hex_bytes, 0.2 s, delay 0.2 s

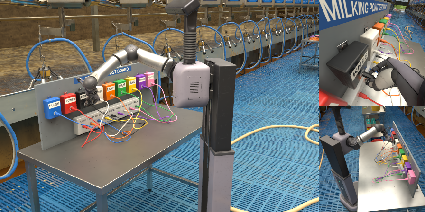R -410 525 1734, -57 78 25, 61 20 77, 4, tips 9 31 103, 12 58 106, 5 38 53, -8 36 46. Base. Camera 1530, 0 30 95, 100 0 0

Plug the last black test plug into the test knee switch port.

7CC8277DA8187F97E2E3C81E7BA80E7FF7D98008007FF8418007E6841800800800
